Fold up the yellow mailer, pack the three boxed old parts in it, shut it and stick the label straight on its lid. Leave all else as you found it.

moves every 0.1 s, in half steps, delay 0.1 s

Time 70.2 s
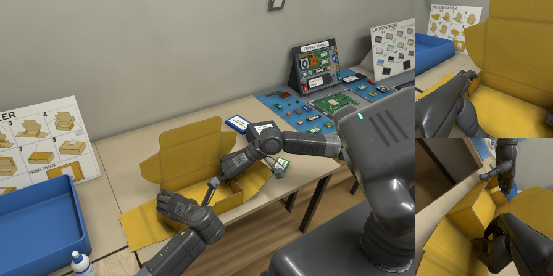C540 R522688416478593530414495450000t517536606i520550607m506545562r490543556l478541551e628641407 L490681386518576563594505467096t507535607i521371608m505368607r488369605l469376584e455664289

Lt504499501
Lt505499501i497500500m500505502
Lt506499501
Rt503515494i505483482 Lt506499501
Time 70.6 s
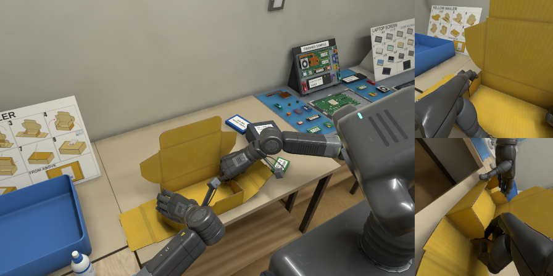C540 R522688417478593530414496450000t517536607i520550607m506545562r490543556l478541551e628641407 L490681386518576563594505467096t510536607i521371607m505370608r488369605l469376584e455664289

Rt501507497i502491493 L500506504t506499501
Rt500500499i500500501 L500508502t506499501i497500500
Rt500499500i500501501 L500512502t507499501
Rt500498500i500502501 Lm499502501
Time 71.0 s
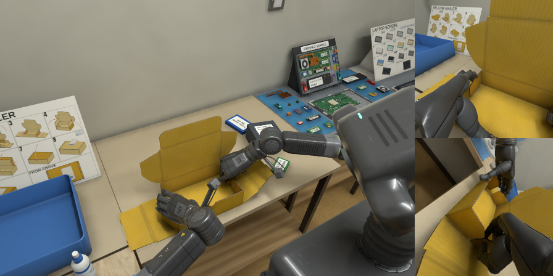C540 R522688417478593530414496450000t516535606i520550607m506545562r490543556l478541551e628640407 L490682386518576563594505467096t513536606i521370607m505371608r488369605l469376584e455664289

Rt501498500i500503500 L500512504
Rt500496500i499504500 L500512502
Rt500490500i498513500m500499505r500499502l500499501 L500512500i496502501
Rt500491501i498512500m500498507r500498506l501498505 L500512500t500499500
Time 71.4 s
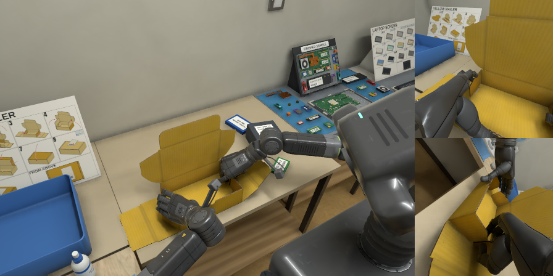C540 R522688416478593529414496450006t516530607i519556608m506545563r490543556l478541551e628641407 L490683387517575563594506467096t518536607i523368606m504371608r488369605l469376584e456664289

Rt501496500m500499508r500499504l500499504 L500514500i495503502m500501501
Rt501502500m500500503r500499503l500499503 Lt499499500i494504502
Rm500500503r500500502l500500502 L498514500t498499501
Ri500501500m500500504 L498514502i493505503m501501501
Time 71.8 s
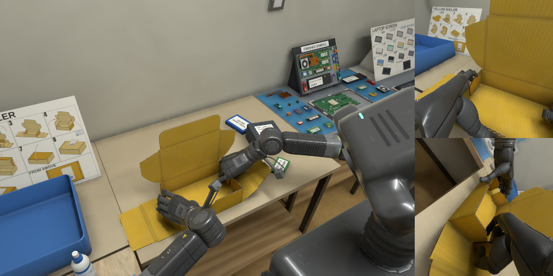C540 R522688416478593529414495450013t517527607i518565607m506544569r490541561l478540556e628641407 L490683387517575564594507467096t517536606i523368605m503370608r488369605l469376584e456665289

Rm500500505r500500502l501500502 Lt498499501i493506503
Rm500501506r500500502 L500514500i492506504
R500484502m499501506r500500502l501500502 L498516500t498499501
R500458502m499500505r500500502 L498516500496500494500i491506505
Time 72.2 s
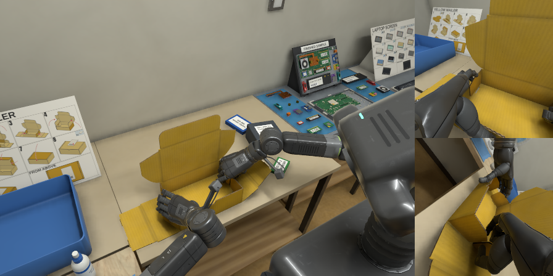C540 R522688416478593529414496450012t517528607i518566608m506544574r490541564l478539558e628641407 L490683387516575564594508468096t516536606i523368605m504370608r488369605l469376584e456665289

R498434502m500500502 Li491507505
R498428500m500500498r500499501l500500501 Lt500499500i491508505
R512430502490498504500m500500498r500499501 Li490509505m501501501
R532434506476496508500m500500498 L500516498
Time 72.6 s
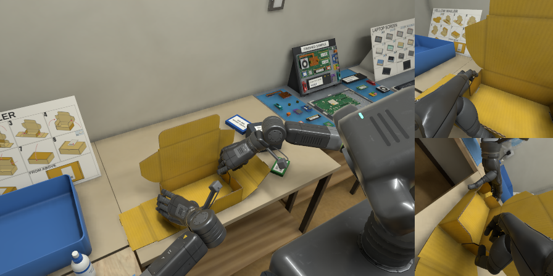C540 R523673416477593527414494449012t517528607i518566608m506544575r490540565l479539559e630635409 L490683387515575564594509468096t515536606i523368606m504370609r488369605l469376584e456665289

R548440510468496510500 Lt500499500i490509505m501500500
R554442510464494510500 Lt500500501i489510505
R554442510464494510500
R552442510464494510500e536490490 Li489511505
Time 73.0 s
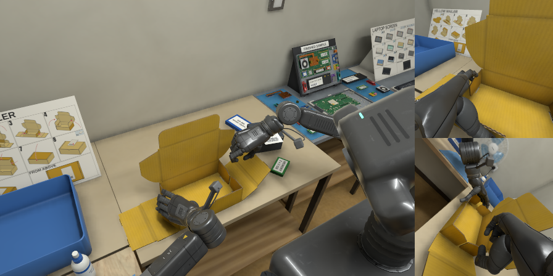C540 R534661417469595503417475450012t517528607i518566608m506544575r490540566l478539559e638633407 L490683387515575564594509467096t515536607i523368606m504369608r488369605l469376584e456665288

R552442508464494510500e530490492 L500518498t501500500i489511506
R552442508462494510500e526494492 Li489511506
R538458506472496508500 L502518498i489512506
Li488512506
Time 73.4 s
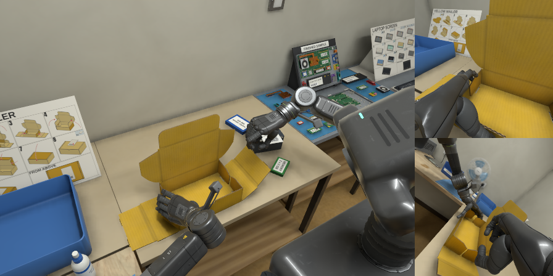C540 R544650418463591480421458455012t517528607i518566608m506544575r490540566l478539559e644632405 L490683387515575564594509467096t515536606i522368605m504369608r488369605l469376584e456665288

Li488513507
R496500500 Lm500501500
Lt500500499i488513507
hold
Li488514508
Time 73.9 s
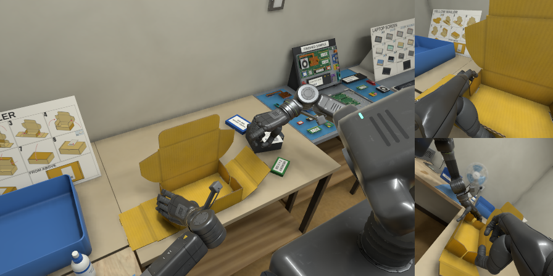C540 R544650418463590479421457455012t517528607i518566608m506544575r490540566l478539559e644632405 L490683387515575565594509467096t515537605i522369606m504369608r488369605l469376584e456665289

R498500498
Lt501499501i488515508m501501501
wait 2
L502518500494498490500t501499501i488515507
L502518502494492490500i488516507
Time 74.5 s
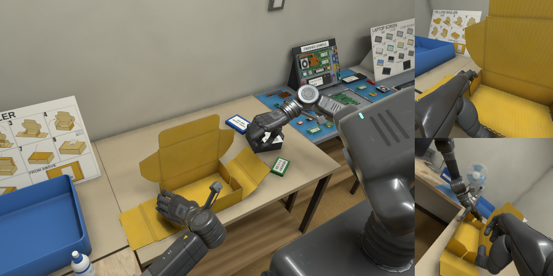C540 R544650418463590479421457455012t517528607i518566608m506544575r490540566l478539559e644632405 L490683387515575565594510467096t515537605i522369606m504369608r488369605l469376584e456665289

L504518506494488488500m502501500
L504518508494484488500t501499501i488515507
L504518508494486490500m501501500
L502520504494490490500
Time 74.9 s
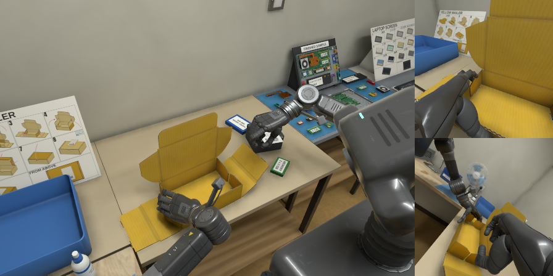C540 R544650418463590479421457455012t517528607i518566608m506544575r490540566l478539559e644632405 L490683389510575566596510475096t515537605i522370607m505370608r488369605l469376584e459667292

hold
Lt501499501i487515507
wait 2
Rt500499502i499502503m500500501 Lm499500500
Rt501491511i498511513m500499513r500499506l501499502
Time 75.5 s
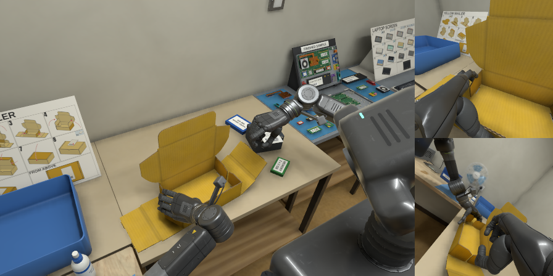C540 R544650418463590479421457455013t517528607i517566608m506544575r490540566l478539559e644632405 L490683389508575566597510477096t515537606i521370607m505370608r488369605l469376584e461668294

Rt501478517i498526517m498514536r499502529l502496516
Rt499466514i502534512m497545547r497530552l498514542
Rt497469506i504527504m498560536r497560549l493547546
Rt498480500i505514500m500550516r499559527l490564527 Lm500499500
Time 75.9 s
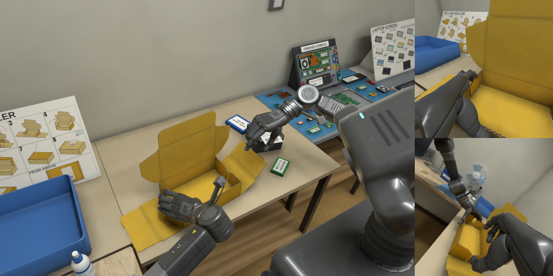C540 R544650418463590479421457455080t517496624i518601625m503580624r488564617l477550601e644632405 L490683389508575566597510477096t515537606i521370607m504370608r488369605l469376584e460668294

Rt498492499i503505499m501523501r500541505l495549504
Rt499497499i502501500m500509499r500518498l499525493
Rl501510496
R506500506t500509501i501495500m500495500r500494499l501484504
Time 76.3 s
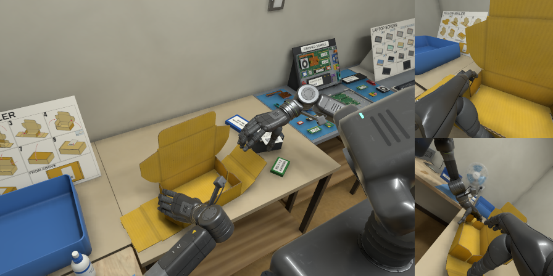C540 R544650418463590479421457455096t515488623i521604625m504605625r488605622l472600604e644632405 L490683389508575566597510477096t515537606i521370607m504369608r488369605l469376584e460668294

R520504518498498500500t500515501i500488501m500487500r500489500l500485506 L500518496i486515508
R530508530498496500500t500516501i500488500r500489500l500496502
R530514534500496500500t500513500i500488500m500488500r500489500l500502501
R528518534t500512500i500488500m500488500r500489500l501496500
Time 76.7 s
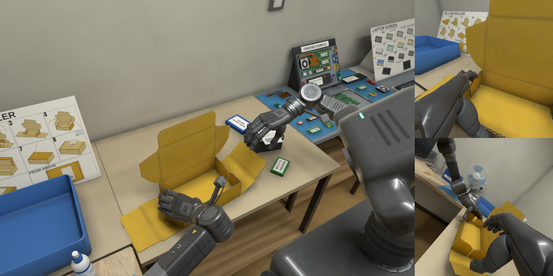C540 R549651422463590478422457454076t515503624i521593625m504594625r487595622l472591608e645632405 L490683389508575566597510477096t515536606i521370607m504369608r488369605l469376584e461668294

R524522534500496498500t500507500i500494500m500488500r500489500l501490501 L498518496i487516507
R522526534t500505500i500495500m500495500r500495500l500493501
R518530532500496500500t499500500i500499500m500501500r500495500 Li487516506
R516534532500496500500t500509500i500494500m500499500
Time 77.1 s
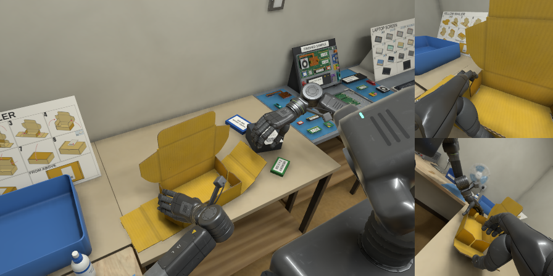C540 R554656429464590477423457453057t515512624i521584625m504582625r488584622l473583609e644633405 L490683389508575566597510477096t515536606i521371608m504369608r488369605l469376584e460668294

R514534532t500501500i500498500m500497500r500498500l500499500
R512536530502496498500t501507500i500496500m500497500r500499500e482502506
R510538526502496498500t500497500i500500501 L500518496
R506540524500496500500i500500501 Li488514506
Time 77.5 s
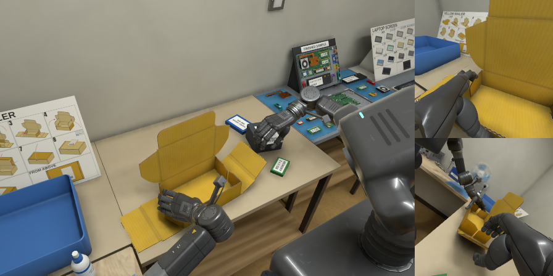C540 R558663436464590476425457450049t515517624i521580625m504581625r488581622l472583609e641635405 L490683389508575566597510477096t515536606i520371607m504369608r488369605l469376584e460668294

R502544522500496500500i500501500 Lt501499501
R500544520 Li489514506
R496546516500496498500
R492548510
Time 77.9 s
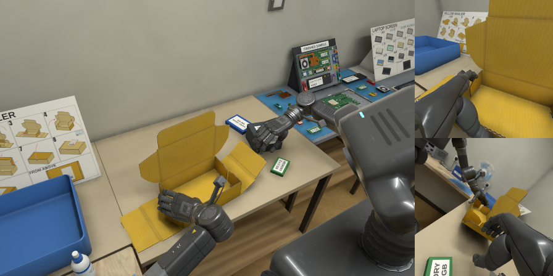C540 R558674440465590475426457448053t515513624i521580626m504581625r488581622l472583609e634638406 L490683389508575566597510477096t515536606i520371607m504369608r488369605l469376584e460668294

R488546502502496500500 Li489513506
R484532494 Lt501499500
R474512486500498498500
R466488480500498498500
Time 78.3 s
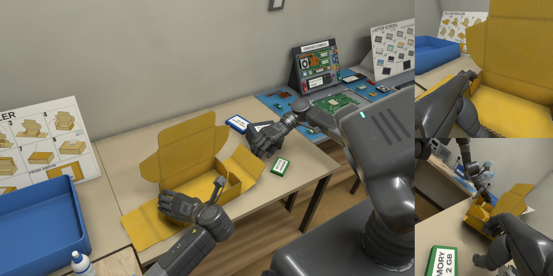C540 R556680440465590474427457447051t515513624i521581626m504578625r488581622l472583609e631641406 L490683389508575566597510477096t515536606i520371607m504369608r488369605l469376584e460668294

R462468476m500503501e504488504 Li490513506
R460458474
R460458472
R458466470m499502501
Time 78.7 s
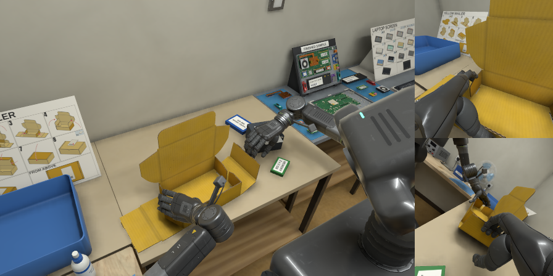C540 R550674436465590474428457446053t515513624i521581626m504581625r488581622l472583609e631639407 L490683389508575566597510477096t515536605i521371607m504369608r488369605l469376584e460668294

R454472468498500502500 Lt501499501
R450478466 Lt501500501i490512506
R450486464498500504500
R450490464496500504500m500500499
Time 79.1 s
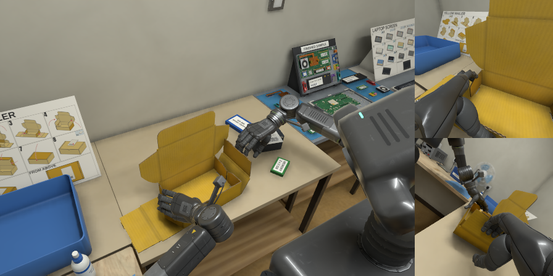C540 R539669428464589473428455447053t515513624i521581626m504582626r488581622l472583609e629640407 L490683389508575566597510477096t516537606i521371607m504369608r488369605l469376584e460668294

R450494464496500504500m500499499e486506500
R450500464496500506500e484508500
R452508464496500506500 Lt500500499
R454516466i500501500
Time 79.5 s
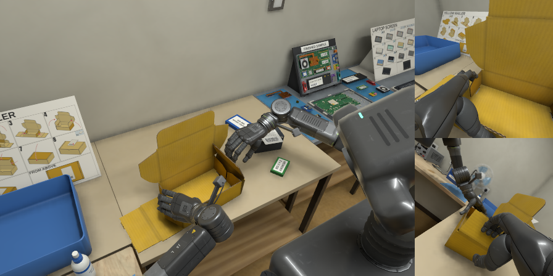C540 R529669421461587471430451448051t515513624i521578625m504580625r488581622l472583609e625642407 L490683389508575566597510477096t516537606i521371607m504369608r488369605l469376584e460668294

R460524472
R466530476t500501500i500502500m500499500r500499500l500499500 Lt500499500
R472536478502500496500
R478536482508500488500t500502500i500499500r500498500l500498500
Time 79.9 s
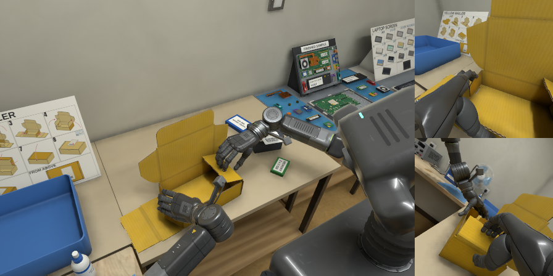C540 R523673417460587470430450448051t515514624i521579625m504578624r488581622l472582609e622645406 L490683389508575566597510477096t515537605i521370607m504369608r488369605l469376584e460668294

R484536488516500478500t501508500i500495500m500500501
R490532496522500472500t501517498i500490499m501497500r500494500l500494500 Li491512506
R494530498520500472500t501510499i500494500m500498500 Lm500501500
R496526498518500476500t500505500m500497500r500494500l500495500e486474510
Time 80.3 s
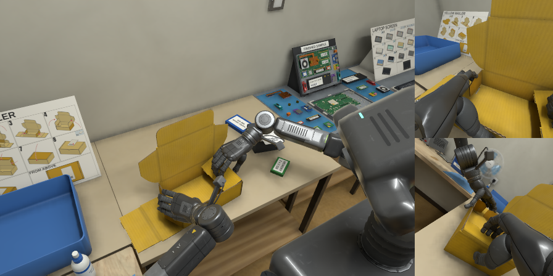C540 R521680415474594480424467444043t516519624i521576625m504577625r488577622l472578609e619644407 L490683389508575566597510477096t515537605i521370607m504369608r488369605l469376584e461668294

R496526498516500478500t500502500m500500501
R498524500514498482500t500504499i500496499m500498500r500497500l500497500 Lt500501500
R502520502510496486500t500506499m500497500r500496500l500496500
R504514504508494490500
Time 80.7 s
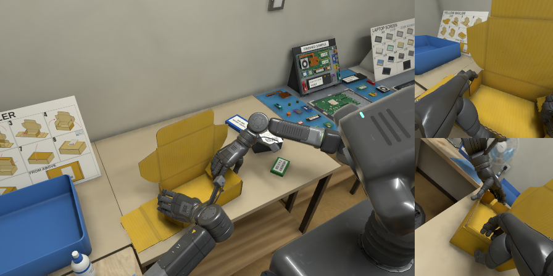C540 R522685415488599491421485440037t515522624i521572625m504575625r488571622l472573609e615639409 L490683389508575566597509478096t515537605i521370607m504369608r488369605l469376584e461668294

R504514504506494490500t500505500i500497500
R504512504506496490500t500505500i500495500m500498500r500498500l500498500 Lt499500500
R504508504506498492500t500506499i500494500m500497500r500497500
R504506504506498494500t500507498i500493499m500496499l500497500 Lt499499500
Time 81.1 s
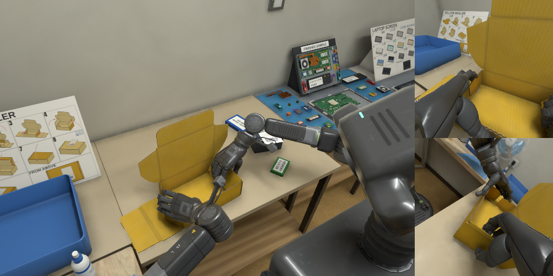C540 R523687416494600494422492437030t516526624i521570625m504572625r488569622l472571609e613638409 L490683389508575566597509478096t514537605i521370607m504369608r488369605l469376584e461668294

R506506504506498494500t500508498i500492498m500496499r500497499l501497500 Lt498499500m501501501
R506506504504500494500t500508498i499491498r500497499 Lt499499499
R508506506504500494500i499490498m500497499r500496499 Lt500500499i490513506
R508504506504500494500t500508498i499490498r500497499l500499500 Lt502500501
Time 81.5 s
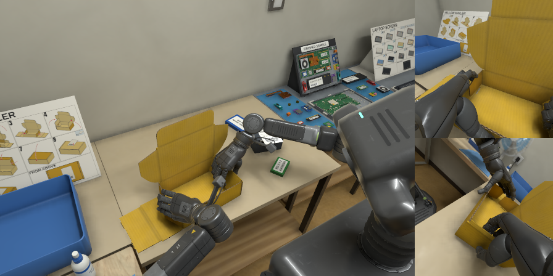C540 R523688416498600498423497436024t515531623i521569625m504569624r487567622l473567609e612637410 L490683389508575566597509478096t512536605i521370607m504369608r488369605l469376584e461668294

Rt500508498i500488498m500496499
Rt500509498i500487497m500495499r500496499l500499500 Lt503500501m500501501
Rt501510498i500487497l500499500 Li490512507
Rt501511497i500486496m500495499l500498500
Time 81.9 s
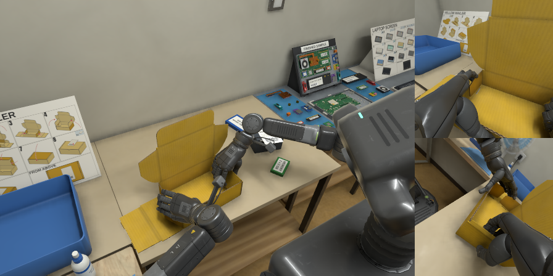C540 R523688417500600499423499436021t515532623i521568625m504568624r487566621l473566609e612637410 L490683389508575566597509478096t515537606i521370607m504370609r488369605l469376584e461668294

Rt501513496i500485496 Lm500501500
Rt501514496i499484496m501494499r501496499l500498500 Lt501500500
Rt501515496
Rt501516495i499483495m500493498
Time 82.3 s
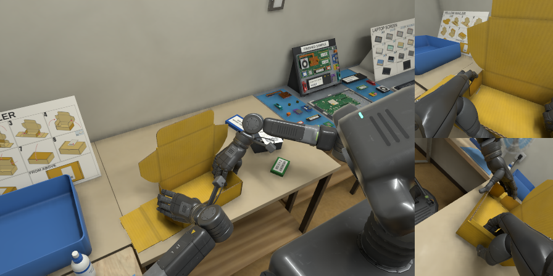C540 R524688417500600499423499436018t515534623i521566625m504566625r488565621l472564609e612637410 L490683389508575566597509478096t515537606i521370607m504370608r488369605l469376584e461668294

Rt501517494i500482494r500496499l500498500 Li490513506
Rt502518493i500481494m500492497
Rt502519493
Rt502520492i499480493m501492497r500496499 Li490513506m500501500
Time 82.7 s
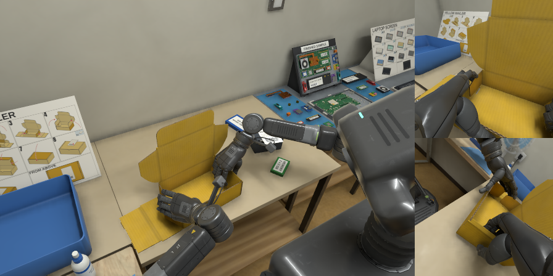C540 R524688417500600499423499436016t515534622i521565625m504565625r488564621l472562609e612637410 L490683389508575566597509478096t515537606i521370607m504370608r488369605l469376584e461668294

hold
Rt502522492i499479493m500491497r501496499l500499500
Rt502523491r501495499
Rt502524490i499478492m500491497
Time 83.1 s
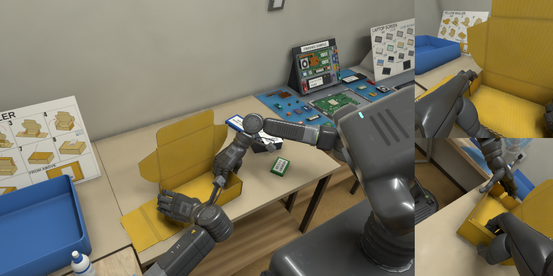C540 R524688417500600499423500436015t515535622i521564625m504564624r488563621l472562609e612637410 L490683389508575566597509477096t515537606i521371607m504370608r488369605l469376584e461668294

Rt503526489i499477491m501490496l500499500
hold
Rt503527488i498476490m501490496r500495498l500499500
hold
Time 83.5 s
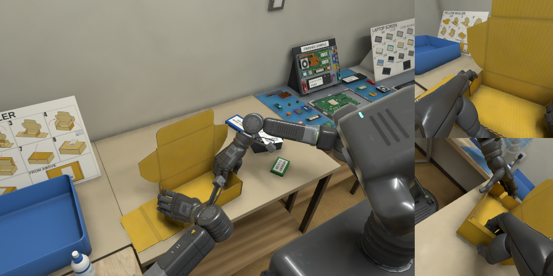C540 R524688417500600499423500437013t515536623i522563625m505563624r488562621l472561609e612636410 L490683389508575566597509477096t515537606i521371607m504370608r488369605l469376584e461668294

Li490512506
Lm500500501
Lt500499500
hold
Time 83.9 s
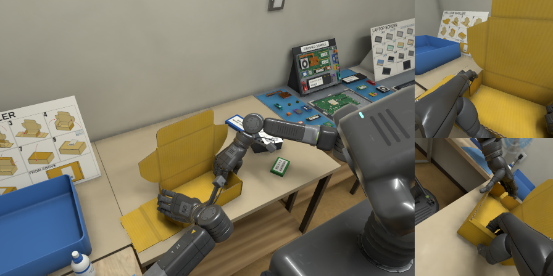C540 R524688417500600499423500436012t514536622i518563625m505563624r488562621l472560609e612636410 L490683389508575566597509477096t515537606i521370607m504370608r488369605l469376584e461668294

L504502498t500499501
L506474496
L506452494496502492500m500500499e492486520
L506442494496506496500i494506503e486478522
L506448496492512504500t500501500i502493497
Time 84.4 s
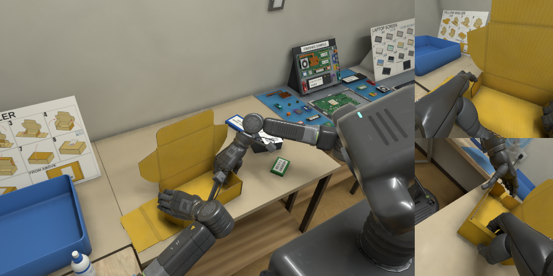C540 R524688417500600499423500436011t514536622i518562625m505562624r488561621l472560609e612637410 L491678388510576564597507477096t515536607i513381612m504370609r488369605l469376584e460667296

L506462500488520512500t500501499i508489495
L506472504488524518500i508490494
L506476504486526522500i505494496
L508478504486528522500i503498499
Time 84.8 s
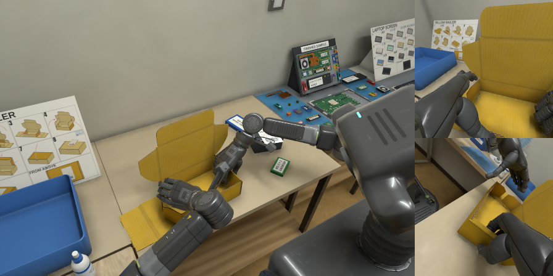C540 R524688417500600499423500436011t514537622i518562625m505562624r488561621l472560609e612637410 L492670388512581557593512465096t515536606i518372609m504369608r488369605l469376584e456661300

L508478504486528520500i502499500
L506480502486528520500
L506480502486528520500e482462514
L508478504486528520500
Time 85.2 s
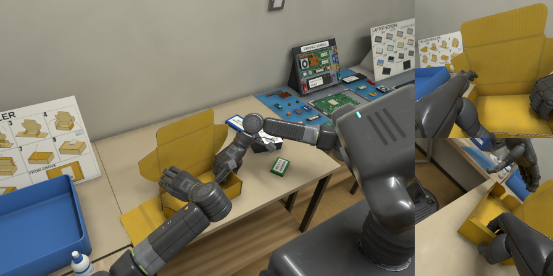C540 R524688417500600499423500436011t514537622i518562625m505562624r488561621l472560609e613637410 L493666389509588546581520445096t516536606i521370607m504370608r488369605l469376584e453655303

L508476504486528520500
L508480502486528522500
Rt504525489i502477490m500491496r500497499 L508478504486528522500
L508478504486528520500
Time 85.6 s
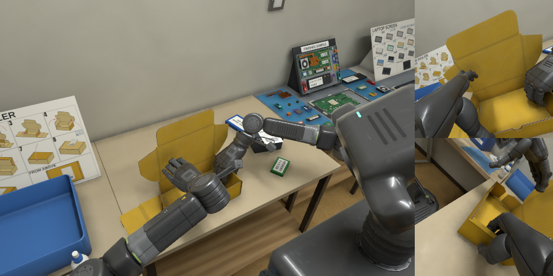C540 R524688417500600499423500436011t514537622i518562625m505562624r488561620l472560609e613637410 L494662389504593536565525428096t515536606i521370607m504370608r488369605l469376584e450648306

L508478504486526520500
L508480502486526520500
L508480502486528520500
L506484502490522516500
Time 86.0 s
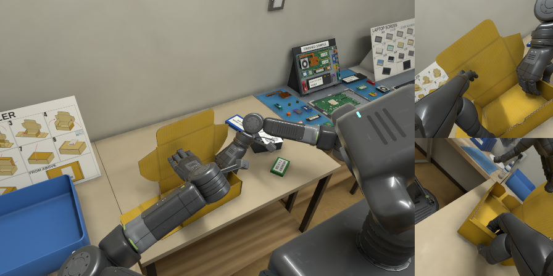C540 R524688417500600499423500436011t514537622i518562625m504562624r487561620l472560609e613637410 L495658390496597526546525415096t515536606i521370607m504370608r488369605l469376584e449641310

L504490502
L502496500498502502500
hold
hold
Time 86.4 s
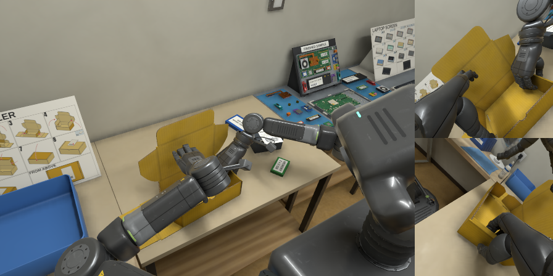C540 R524688417500600499423500436011t514537622i518562625m504562624r487561620l472560609e613637410 L496657390491597521535523409096t515536606i521370607m504370608r488369605l469376584e448638312

hold
Lt516489507i501498499m500498501
Rt503525490i502476490 Lt548460510i503493496m500494501r499497499
Lt565426498i504492494m500484498r498494498l497500500
Lt551401475i504491493m501480493r496489495l493499499
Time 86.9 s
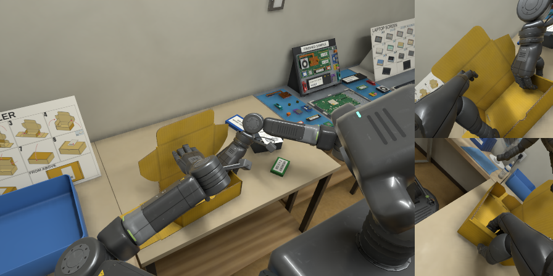C540 R524688417500600499423500436011t514537622i518562625m504562624r487561620l472560609e613637410 L496656390491597521535523409096t533526613i522368606m504367608r487368604l469376584e448638312

Lt505398460i503494495m501487496r496490494l492502501
Ri503476489r500498500 Lt478427467i502496497m500496499l494501501
Lt474463483i501498498m500500501r499500500l496499498
Lt487493500i497510510m500507507r499503503l498498497
